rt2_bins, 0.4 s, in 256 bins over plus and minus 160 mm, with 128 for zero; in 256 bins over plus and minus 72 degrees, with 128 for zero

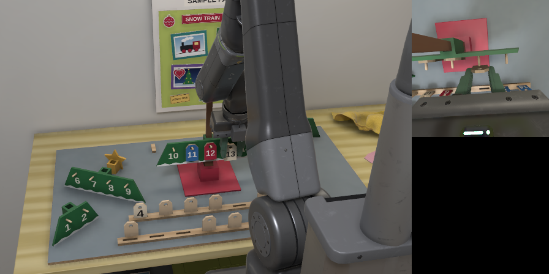R 505 -10 121, 22 0 -98, 0 -100 0, 30. Base. Camera -545 274 838, 83 -17 -53, -19 -98 1

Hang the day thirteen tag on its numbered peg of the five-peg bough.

0 136 128 127 129 128 127 255 128 128 128
